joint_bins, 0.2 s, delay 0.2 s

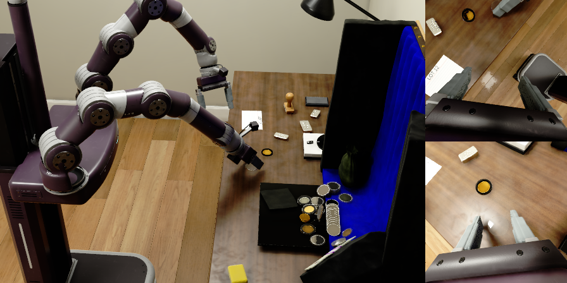R joints -27 46 36 55 -117 -14 -78, 592 133 27, 43 46 -78, 73 -69 0, 56. L joints 31 35 2 106 39 44 58, 458 314 113, 22 -38 -90, -87 -49 -1, 94. Torso joints 615. Camera 616 -1514 1285, -8 81 -58, 100 9 -1

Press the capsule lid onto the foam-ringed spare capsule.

128 128 128 128 128 128 128 151 128 128 128 128 128 128 128 255 128
